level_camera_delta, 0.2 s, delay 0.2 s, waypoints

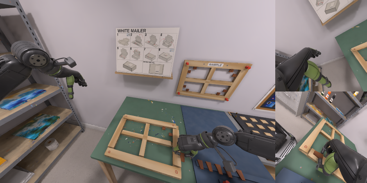R 226 530 220, -4 100 -1, -97 -4 24, 9, tips 18 30 107, 18 62 109, 6 45 63, -10 42 56, -22 42 50. L -308 252 406, 0 100 1, -5 1 -100, 96, tips 15 12 123, 21 -106 124, 4 -106 125, -13 -107 122, -28 -104 102. Base. Camera 590, 0 54 84, 100 0 0

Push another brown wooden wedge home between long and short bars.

R418511518503495504491t500508496i501491496m500500500r500499502l500500500 L499500500499500500500 B500500500
